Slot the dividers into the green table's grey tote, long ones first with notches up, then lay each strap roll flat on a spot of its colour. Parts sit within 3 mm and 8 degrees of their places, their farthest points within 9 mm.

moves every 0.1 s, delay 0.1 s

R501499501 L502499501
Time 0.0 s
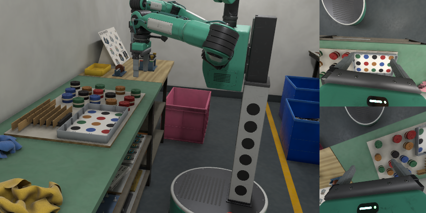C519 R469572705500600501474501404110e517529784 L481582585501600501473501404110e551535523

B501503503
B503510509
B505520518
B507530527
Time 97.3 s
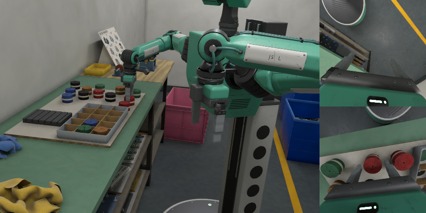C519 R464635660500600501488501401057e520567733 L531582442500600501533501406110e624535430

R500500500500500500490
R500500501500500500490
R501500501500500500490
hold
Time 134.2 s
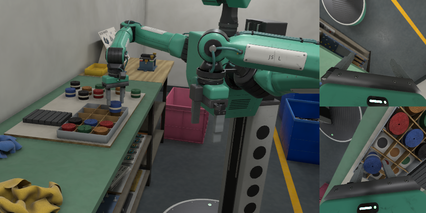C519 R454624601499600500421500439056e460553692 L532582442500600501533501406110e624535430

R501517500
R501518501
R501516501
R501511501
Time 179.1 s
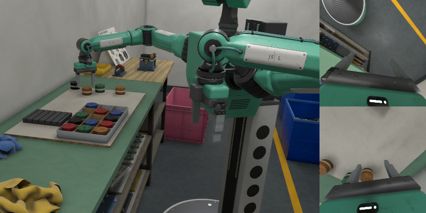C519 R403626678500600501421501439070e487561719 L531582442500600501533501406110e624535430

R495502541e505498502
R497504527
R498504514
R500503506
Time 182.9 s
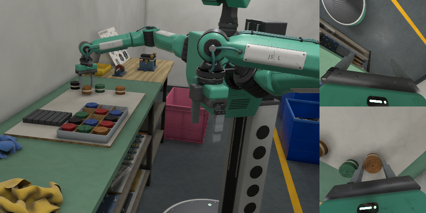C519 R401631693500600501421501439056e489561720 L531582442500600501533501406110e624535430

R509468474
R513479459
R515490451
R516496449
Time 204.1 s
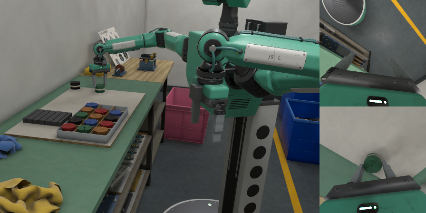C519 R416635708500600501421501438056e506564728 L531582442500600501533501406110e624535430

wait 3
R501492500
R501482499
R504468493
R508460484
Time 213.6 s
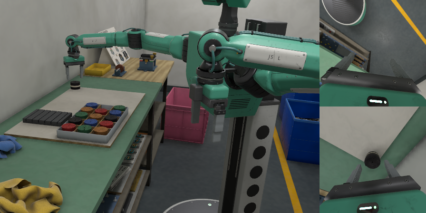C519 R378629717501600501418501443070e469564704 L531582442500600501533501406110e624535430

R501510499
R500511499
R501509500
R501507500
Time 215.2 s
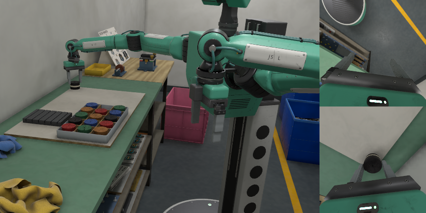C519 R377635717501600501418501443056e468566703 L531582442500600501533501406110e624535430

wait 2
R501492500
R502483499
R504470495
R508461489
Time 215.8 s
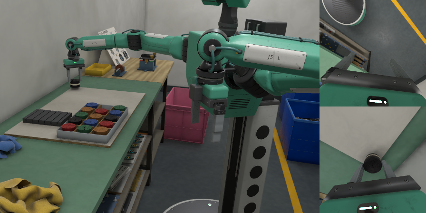C519 R378629717501600501418501443056e470564705 L531582442500600501533501406110e624535430

R516467476
R524480462499499500500
R528491455
R530496453
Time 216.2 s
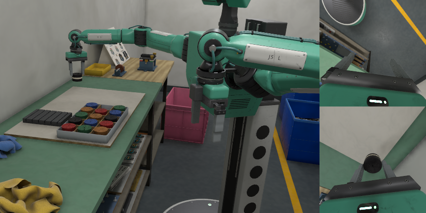C519 R387620703500600501418501442056e479561713 L532582442500600501533501406110e624535430

R530499453
R530500452
R530499452499499500500e509498505
R529499453
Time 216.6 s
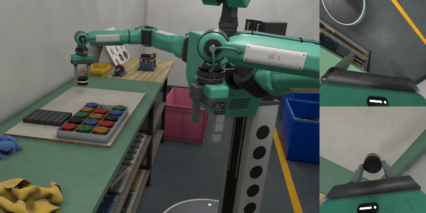C519 R399619683500600501419500442056e486561718 L531582442500600501533501406110e624535430

R530499453
R529500453500499499500
R529500453
R529500453
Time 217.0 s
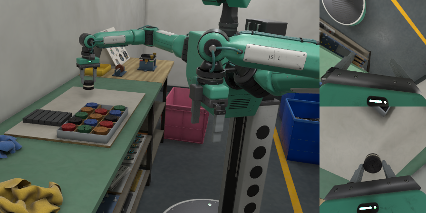C519 R412619664500600501419500441056e487561719 L531582442500600501533501406110e624535430

R529500453
R529499453499499500500e490497493
R529499454e488496492
R530499454e485495489
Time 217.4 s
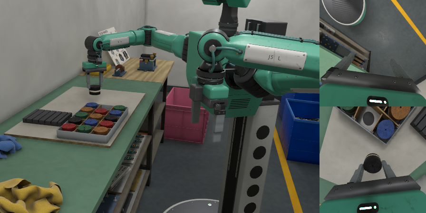C519 R424619644499600500420500440056e483560716 L531582442500600501533501406110e624535430

R529500454
R527500455
R524502462
R520503469499499500500
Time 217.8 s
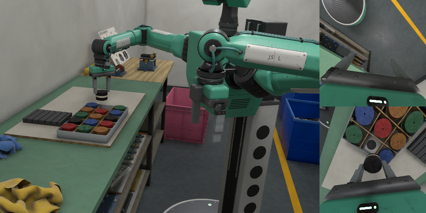C519 R436620626499600500420500440056e475559710 L531582442500600501533501406110e624535430

R514504480
R508506490
R503504497
hold
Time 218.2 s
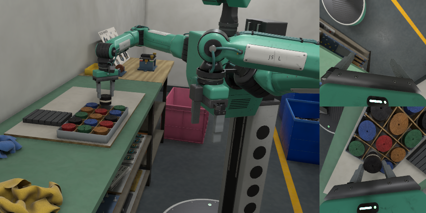C519 R440622620499600500420499439056e472560707 L531582442500600501533501406110e624535430

R500499500500500500500
hold
R501499501
hold
hold
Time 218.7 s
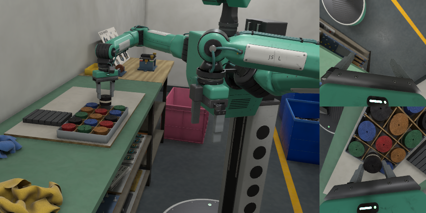C519 R439622620500600500420500439056e472560707 L531582442500600501533501406110e624535430

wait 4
R500499501
hold
hold
hold
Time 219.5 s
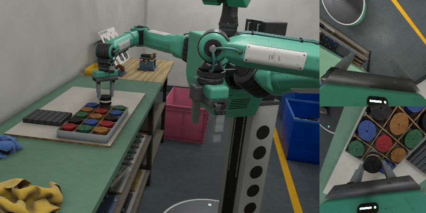C519 R439622620500600500421500439056e472560707 L531582442500600501533501406110e624535430

R501503501
R501508501
R501514500501500500500
R501518500
R501518500
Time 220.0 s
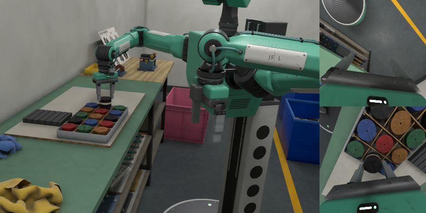C519 R439627620500600501421500439056e471562706 L532582442500600501533501406110e624535430

R501516501
R501512501
R501508501
R501504500
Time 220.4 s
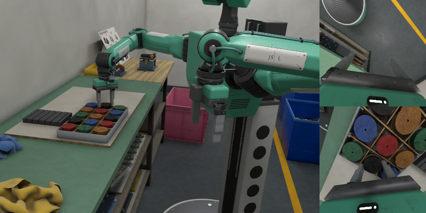C519 R439633620500600501421500439056e471564706 L531582442500600501533501406110e624535430

R501502500
hold
R501501501500500500514
Re498497499
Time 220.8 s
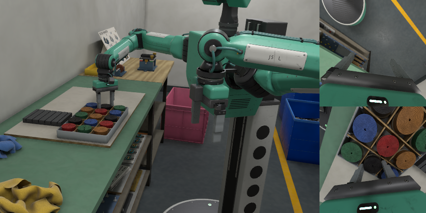C519 R439634620500600501421500439056e471564706 L532582442500600501533501406110e624535430

hold
hold
hold
hold
R501491500
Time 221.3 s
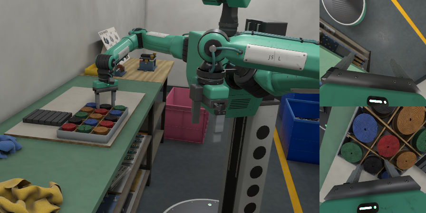C519 R440635620500600501421500439070e471563706 L531582442500600501533501406110e624535430

R501481500
R505467501
R511456502500500500540
R521452503
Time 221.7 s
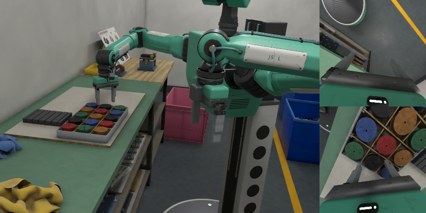C519 R441625620500600501420500439070e473560708 L531582442500600501533501406110e624535430

R530454504
R532461505
R529470505e510491508
R521480504e507492505
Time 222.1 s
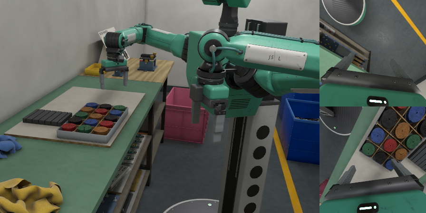C519 R452607622499600501421500439110e477556712 L532582442500600501533501406110e624535430

R514488502
R507495501
hold
hold
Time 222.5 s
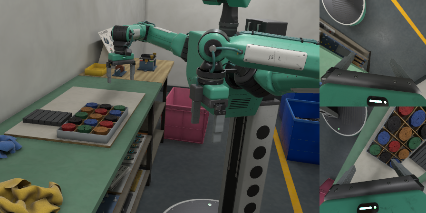C519 R457602622500600501420500439110e479555713 L531582442500600501533501406110e624535430

hold
hold
hold
hold
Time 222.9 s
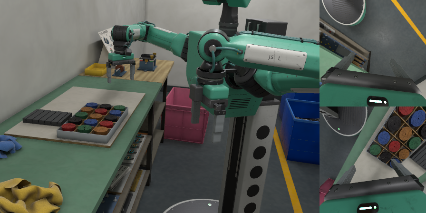C519 R457602623500600501420500439110e479555712 L531582442500600501533501406110e624535430

hold
hold
hold
hold
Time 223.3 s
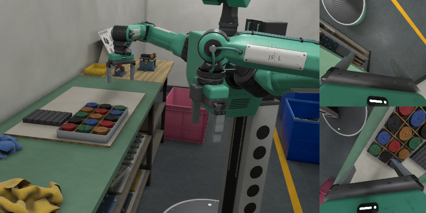C519 R457602623500600501420500439110e479555712 L531582442500600501533501406110e624535430

done
